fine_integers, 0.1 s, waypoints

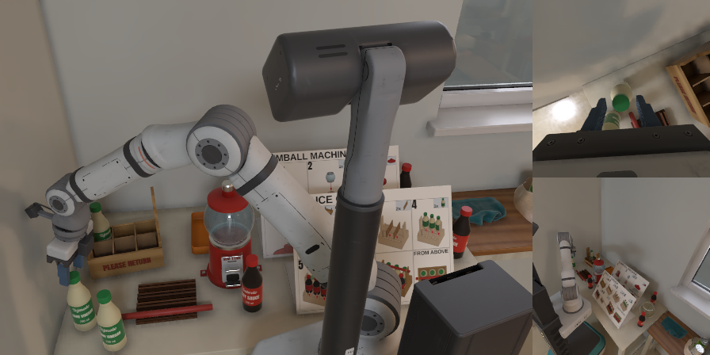R 450 522 177, 11 18 -98, 84 -54 0, 48. Base. Camera -440 413 943, 78 -32 -54, -37 -93 1
44988,52203,17690,-26508,-14584,-2808,4812,0,0,0

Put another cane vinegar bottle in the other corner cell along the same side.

45045,52322,15860,-26509,-14574,-2798,4812,-113,0,-1
